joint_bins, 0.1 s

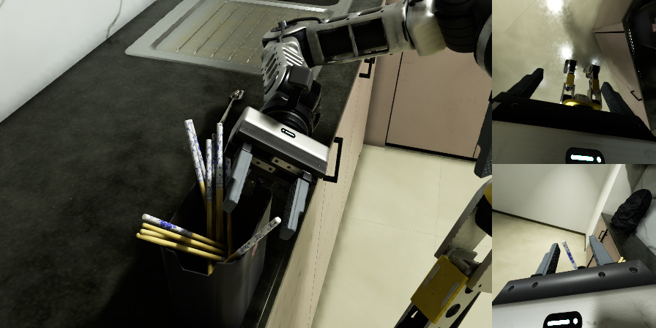R joints 55 49 -58 120 -138 26 3, 504 -35 202, 63 76 -14, 73 -53 43, 56. L joints 127 42 -88 108 125 -105 72, 341 151 295, 0 0 -100, 0 -100 0, 110. Torso joints 384. Camera 732 363 596, -38 -72 -59, -89 46 1

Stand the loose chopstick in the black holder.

128 128 128 128 128 128 128 141 128 128 128 128 128 128 128 255 128
